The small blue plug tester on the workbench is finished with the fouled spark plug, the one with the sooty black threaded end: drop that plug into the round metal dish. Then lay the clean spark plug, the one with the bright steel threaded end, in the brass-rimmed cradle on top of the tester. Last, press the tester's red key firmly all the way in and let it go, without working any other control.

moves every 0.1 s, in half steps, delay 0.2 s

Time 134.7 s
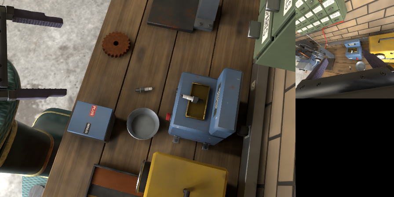C571 R463598299584552518508521403110e344571325

hold
R502500500
R508502500
R519506502502500500500
R531512503504500499500
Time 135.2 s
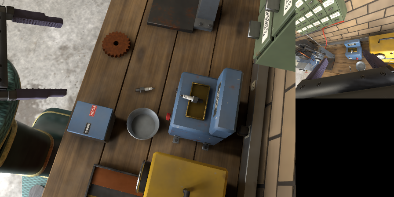C571 R463598299584552518508521403110e344571325

R544520503506500499500
R554526503505502497500
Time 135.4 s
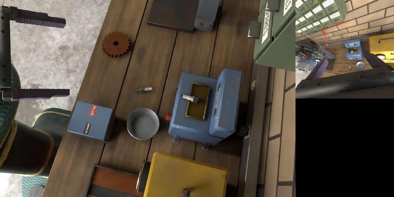C571 R465598299584551518508522403110e346571325

R564532503505502497500
R571540505506504499500
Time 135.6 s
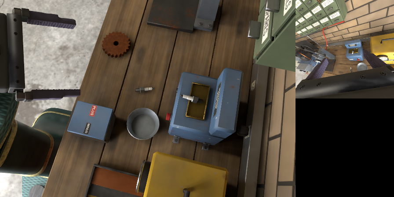C571 R470601300584551520508524403110e350571324

R579548507506506499500
R584556510504506499500
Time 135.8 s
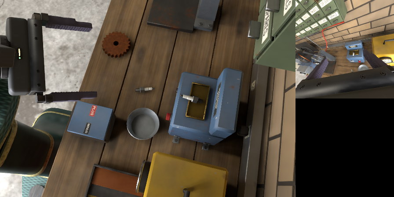C571 R476604300585549520508526404110e356571323

R585566512502506502500e586514508
R585574514500508502500e590518519
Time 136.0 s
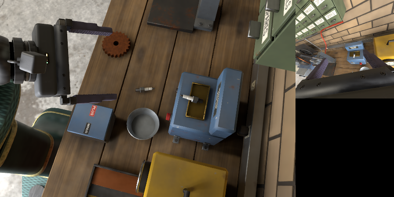C571 R485609301585549519506528404110e363572323

R584582519498510502500e589524526
R580588518497514505500e588528528
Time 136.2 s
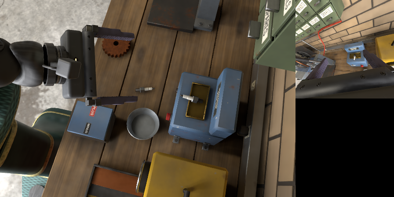C571 R494617302585549518503529404110e373573323

R574592519495514505500e585534533
R566596521491512506500e582538540
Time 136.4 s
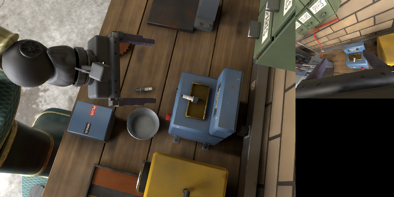C571 R503626304585550515500528404110e383576326

R556598523489512506500e577542545
R548596522487514507500e570544548
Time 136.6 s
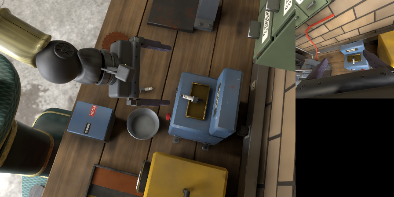C571 R511636306585552509494527404110e392579330

R540592522487512507500e562546552
R531586520487510507500e554546552
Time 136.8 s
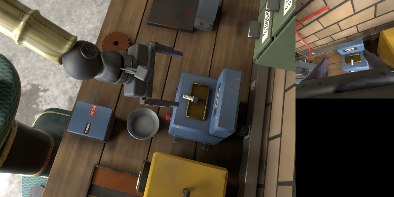C571 R518647309583555504489523403110e401584334

R524578517485510507500e545546550
R518570517485510507500e539542547
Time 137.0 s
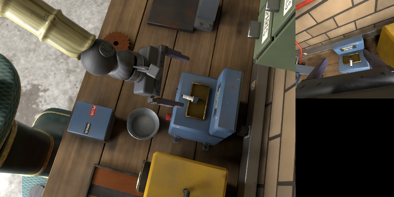C571 R522657311582557497484517403110e408589340

R512560518487508507500e532538544
R509550514491506504500e524534538
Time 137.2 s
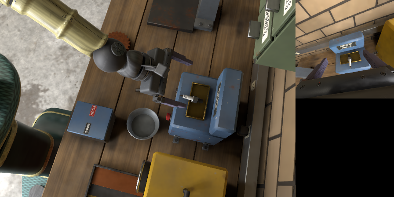C571 R525666313580559491480511403110e413594345

R506540509493504504500e519530531
R503530505493504504500e513522524
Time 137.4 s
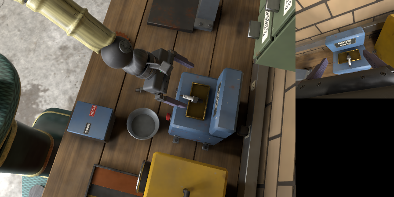C571 R526673315578561485477506403110e417598350

R501518506494504501500e507514515
R501508504e502508508
